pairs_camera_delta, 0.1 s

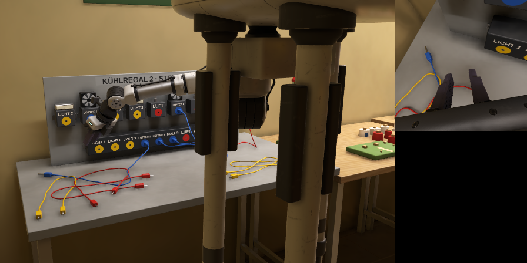R -405 34 1458, -55 68 49, 50 -20 84, 28. Base. Camera 508, 0 -97 -24

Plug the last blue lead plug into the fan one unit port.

position x=-51 y=+17 z=-16 rotation rx=+0.0 ry=-6.9 rz=-1.2 | base forward=+0 left=+0 turn_left=+0.0
